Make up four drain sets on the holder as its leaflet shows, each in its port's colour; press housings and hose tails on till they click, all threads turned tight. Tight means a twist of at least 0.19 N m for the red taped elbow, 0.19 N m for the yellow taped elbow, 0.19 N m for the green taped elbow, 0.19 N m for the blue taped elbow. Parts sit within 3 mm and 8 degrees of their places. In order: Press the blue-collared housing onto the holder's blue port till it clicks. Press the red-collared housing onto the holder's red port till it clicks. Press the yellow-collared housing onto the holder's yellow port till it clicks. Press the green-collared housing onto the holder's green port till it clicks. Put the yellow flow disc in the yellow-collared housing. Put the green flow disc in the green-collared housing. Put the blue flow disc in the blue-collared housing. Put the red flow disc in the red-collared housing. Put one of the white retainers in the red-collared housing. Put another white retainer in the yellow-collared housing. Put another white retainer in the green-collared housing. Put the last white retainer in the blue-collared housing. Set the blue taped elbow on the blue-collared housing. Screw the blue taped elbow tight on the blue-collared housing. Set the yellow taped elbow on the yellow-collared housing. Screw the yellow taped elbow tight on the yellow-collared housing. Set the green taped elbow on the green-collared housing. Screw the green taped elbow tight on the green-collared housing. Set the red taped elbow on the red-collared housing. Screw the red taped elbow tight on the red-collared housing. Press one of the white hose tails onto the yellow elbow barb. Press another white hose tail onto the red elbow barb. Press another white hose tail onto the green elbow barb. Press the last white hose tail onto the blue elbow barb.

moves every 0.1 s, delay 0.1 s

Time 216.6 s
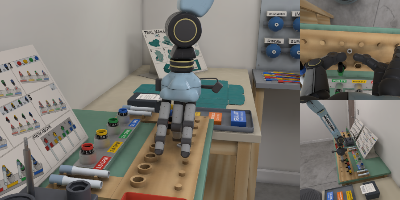C516 R520586466499600501478500402017t500479658i530625657m500519661r470624657e576415466

hold
hold
R500505500
R501510500499500500500
R501514500e492510499
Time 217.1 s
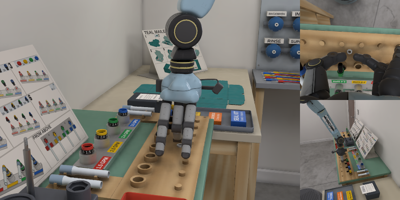C516 R521588465500600500479500402017t500479658i530625657m500519661r470624657e576415466

R500513501e492509498
R500510500e494507498
R500506500e496504500
Re499502500
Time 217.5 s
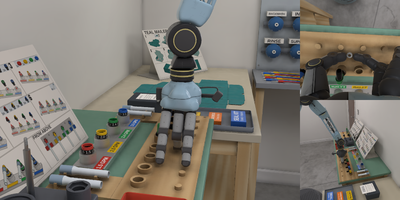C516 R521593466500600500479500402017t500479658i530625657m500519661r470624657e573419466

hold
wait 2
Rt500502500m500498500
Rt500505500m500495500
Rm500495500
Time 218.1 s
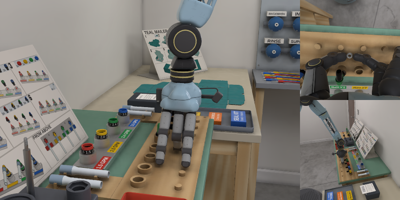C516 R521593466500600500479500402016t500479658i530625657m500519660r470624657e572419466

Rt500505500m500495500
Rt500500499m500498499
Rt500501498i500497503m500495497r500497503
R500500500i500493506m500494496r500493506
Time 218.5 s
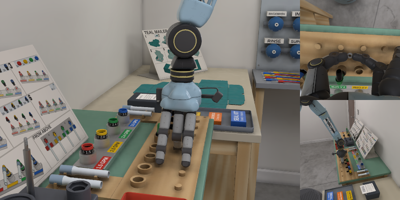C516 R521593466499600500479500402010t500482659i530625657m500515661r470624657e573419466

R500494500t500503498i500493506m500494497r500493506
R500485500t500504498i500492506r500492506
R500474500i500492506r500492506
R499467502i500492506r500492506
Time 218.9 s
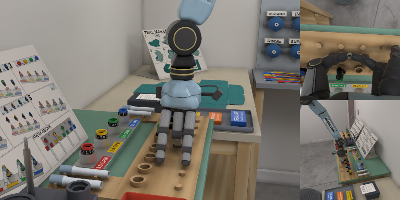C516 R521590466499600500479500402010t500481658i530618663m500514660r470617663e574417466

R492463509i500492505r500492505
R483465519i500492505r500492505
R472477531i500492505r500492505
R464491540i500492505r500492505
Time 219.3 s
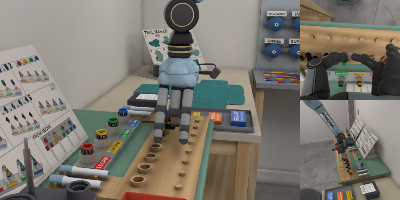C516 R517576469499600500479500402010t500481658i530608670m500514660r470607670e582410468

R460501544i500492504r500492504
R459501545
R460500544
R460500544i500496501r500497501
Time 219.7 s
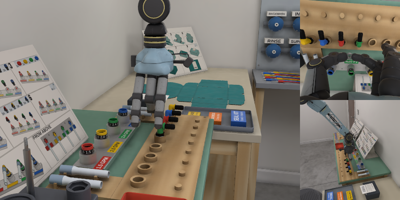C516 R502574486500600500479500402010t500481658i530598675m500514660r470598675e577417478

R461501543
R464501540
R471504532
R478508524
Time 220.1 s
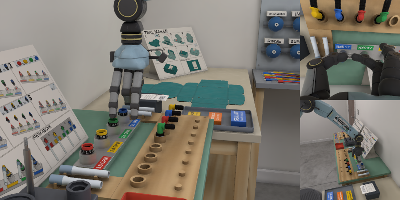C516 R486574503500600499479499402010t500481658i530594676m500514660r470595676e572428488

R487510514
R494509506
hold
hold
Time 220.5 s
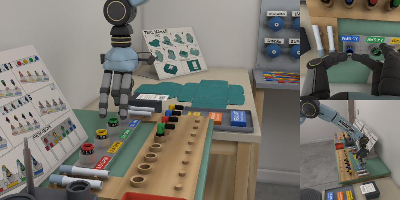C516 R480577510500600500479500402010t500481658i530594676m500514660r470595676e568435491

hold
hold
hold
R500505499
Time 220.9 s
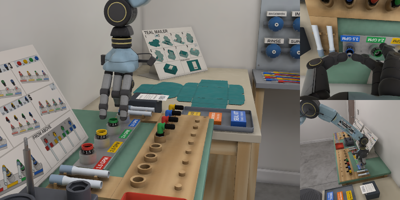C516 R480578510500600500478500402010t500481658i530594676m500514660r470595676e568435491

R500508499
R500509499
R500506500
hold
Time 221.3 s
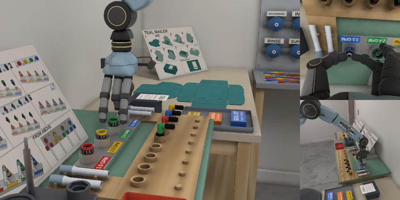C516 R480581510500600500478500402010t500481658i530594676m500514660r470595676e567437491

hold
hold
Rm500496499
Rt500501499m500499499
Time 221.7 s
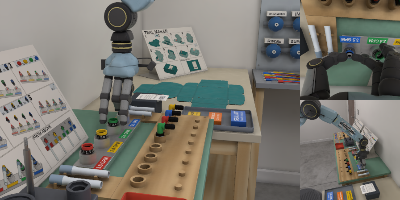C516 R480581510500600500478500402010t500481658i530594676m500514660r470595676e567437491

Rt500499500m500500499
Rm500501499
Rt500498500m500501500
Rt500497500i500509496m500504501r500508496
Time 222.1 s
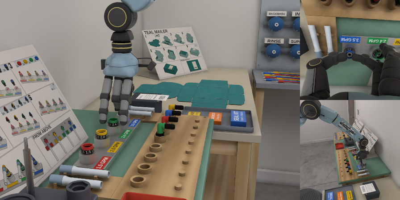C516 R480581510500600500479500402010t500481658i530594676m500515659r470595676e567437491

Rt500498500i500519490r500517491
Rr500517490
R500499500i500516489m500502500r500516489
R500494500i500513490r500514489
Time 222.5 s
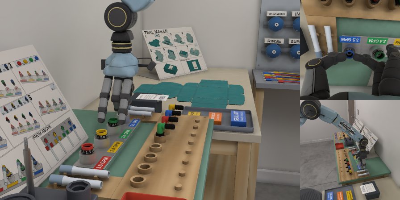C516 R480581510500600500479500402016t500479658i530611667m500518660r470611668e567437491

R501487500i500511492
R507481499
R513479497i500503497r500504497
R521485496
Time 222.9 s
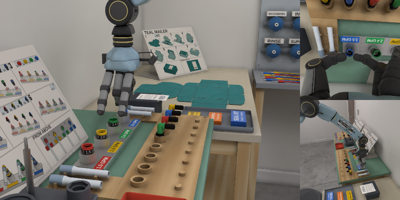C516 R481576509499600500479500402017t500479658i530624658m500519660r470622658e569434491

R526492495i500501499
R525498496i500503497
R518499497i500503497
R510499498i500505496
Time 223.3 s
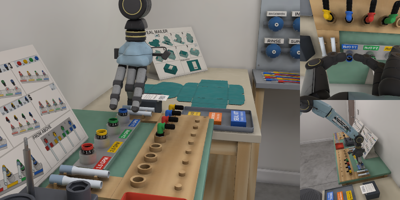C516 R491573508499600500478500402017t500478658i530621660m500519660r470625657e575425490

Ri500503497
hold
Ri500504496
hold
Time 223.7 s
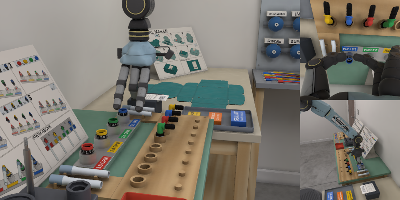C516 R492572507499600500478500402017t500478658i530620661m500519660r470625657e576424490

Rt500492508i500505496m500508507
Rt500473518i500505496m500530518
Rt500447520m500549519
Rt500440512i500501499m500556511
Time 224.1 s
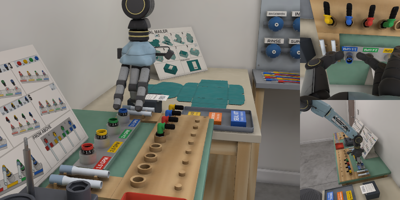C516 R492572507500600500478500402049t500464670i530624657m500537674r470625657e576424490

Rt500456502i500501499
Rt500476497m500525497
Rt500489496
hold
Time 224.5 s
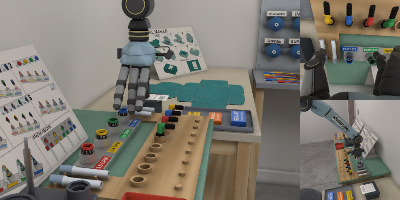C516 R492572507500600500478500402152t500412678i530623658m500587679r470625657e576424490

R500500500500499500500t500498498m500499499
R501500500500497500500t500503499m500495500
R503500499500495500500t500507500m500492500
R506499499500491500500t500509500m500490500
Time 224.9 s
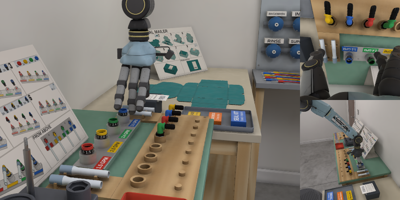C516 R493572507500600500481500402151t500412676i530623658m500586678r470625657e576424491

R508499499500488500500t500510500m500490500
R509499499499485500500t500509499m500490499
R510499498499482500500t500508499m500490499e507495507
R511498498499481500500t500506500m500489500
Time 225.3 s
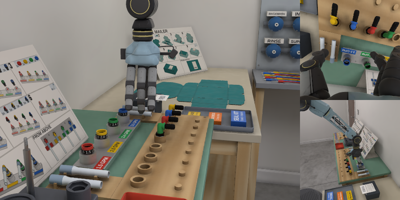C516 R496572507500600499499499400126t500423676i530623658m500573678r470625657e578422493

R511498497499481500500t500506500m500489500
R511499499499482500500t500507500m500489500
R510500499499482500500t500508500m500489500
R510499499500482499500t500509500m500489500
